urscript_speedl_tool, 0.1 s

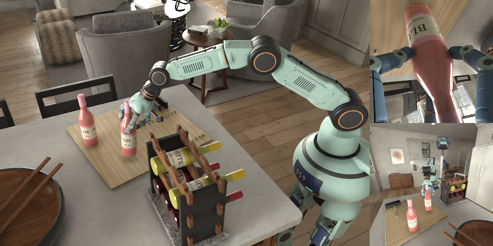R -225 786 1037, -53 85 -3, -76 -49 -42, 56, tips 0 -38 146, 32 17 146, -29 15 146. Base. Camera 954, -1 60 80, 100 2 0

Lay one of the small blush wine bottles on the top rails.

speedl(in_tool([0.000, 0.000, 0.000, 0.00, 0.00, 0.00]), a=5)
rq_move(182)
set_thumb([0.000, 0.000, 0.000])
set_index([0.000, 0.000, 0.000])
set_middle([0.000, 0.000, 0.000])
set_base([0.000, 0.000, 0.00])
